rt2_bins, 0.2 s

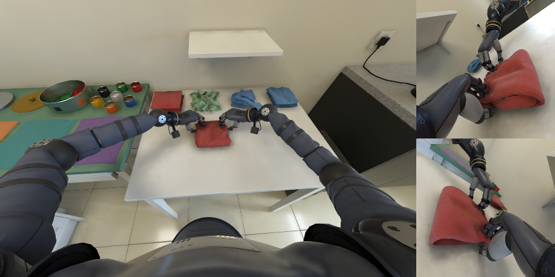R 599 -128 21, 16 30 -94, 44 83 34, 24, tips 15 28 124, 21 66 125, 4 67 125, -12 66 122, -28 68 109. L 599 14 22, 16 -30 -94, -44 83 -34, 31, tips 15 -24 124, 21 -71 125, 4 -69 125, -13 -68 122, -28 -72 109. Base. Camera 123 -5 562, 60 -4 -80, -7 -100 0

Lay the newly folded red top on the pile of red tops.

0 129 130 127 128 128 128 206 128 128 128 128 126 128 128 126 128 128 126 128 129 126 128 129 126 127 128 128 128 189 128 127 128 128 130 128 128 130 128 128 131 128 128 130 128 128 128 128
